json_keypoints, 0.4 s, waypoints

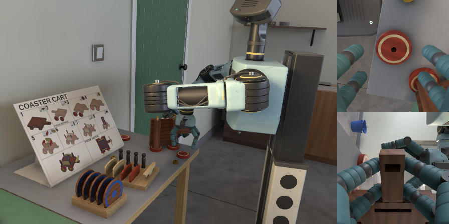R 305 -192 76, -47 88 -1, -2 0 100, 19, tips 18 -18 130, 19 17 130, -19 17 130, -19 -18 130. L 287 -69 62, -1 0 -100, 100 -3 -1, 66, tips 19 41 131, 19 -41 131, -19 -41 131, -19 41 131. Base. Camera 157 1051 533, 17 -94 -28, -98 -20 5
{"right": {"points": [362.2, -297.5, 76.9, 305.9, -191.8, 56.1, 305.1, -191.8, 95.1], "thumb": [17.9, -17.9, 129.9], "index": [18.6, 17.3, 129.7], "middle": [-18.6, 17.3, 130.0], "ring": [-18.6, -17.9, 129.7]}, "left": {"points": [287.7, -69.5, 182.4, 329.9, -70.7, 62.2, 244.3, -67.9, 62.6], "thumb": [18.6, 41.0, 131.0], "index": [18.6, -40.8, 131.4], "middle": [-18.6, -40.8, 130.8], "ring": [-18.6, 40.7, 131.0]}, "base": [0.0, 0.0, 0.000]}

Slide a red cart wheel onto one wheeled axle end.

{"right": {"points": [362.6, -297.6, 76.5, 306.3, -191.9, 62.9, 305.7, -191.8, 87.0], "thumb": [17.7, 7.2, 117.9], "index": [19.6, -20.6, 104.7], "middle": [-19.6, -21.0, 104.9], "ring": [-19.6, 20.4, 104.6]}, "left": {"points": [288.1, -69.9, 137.2, 331.3, -71.0, 17.3, 245.4, -67.9, 17.2], "thumb": [18.6, 41.2, 131.0], "index": [18.6, -41.1, 131.4], "middle": [-18.6, -41.1, 130.8], "ring": [-18.6, 41.0, 131.0]}, "base": [-0.1, 0.0, 0.000]}
